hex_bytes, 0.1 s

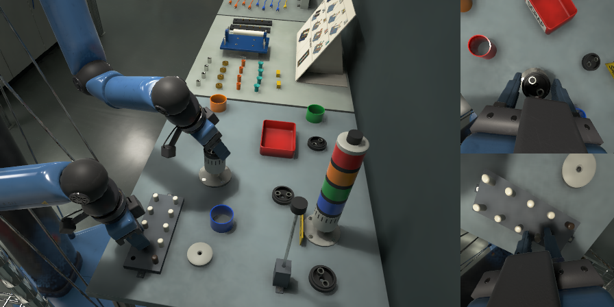R -185 649 413, 23 97 13, 50 0 -87, 28. L -24 577 632, 38 87 30, 62 0 -78, 60. Base. Camera 1503, 2 69 72, 100 -2 0

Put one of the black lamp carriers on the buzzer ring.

800800800800800800F6B80080080080080080048F800800800
